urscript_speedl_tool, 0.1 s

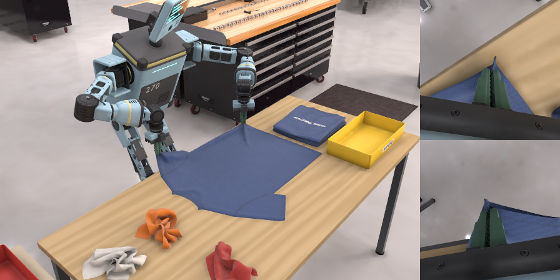R -276 1107 1774, -2 100 1, 67 0 74, 3. L 156 1106 2062, 0 100 0, 100 0 4, 3. Base. Camera 1138, -1 51 86, 100 2 0

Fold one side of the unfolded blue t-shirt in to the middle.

speedl(in_tool([-0.029, 0.010, -0.062, 0.00, 0.00, 0.00]), a=5) # right
rq_move(255) # right
speedl(in_tool([-0.009, 0.007, -0.011, 0.00, 0.00, 0.00]), a=5) # left
rq_move(255) # left
set_base([0.000, 0.000, 0.00])
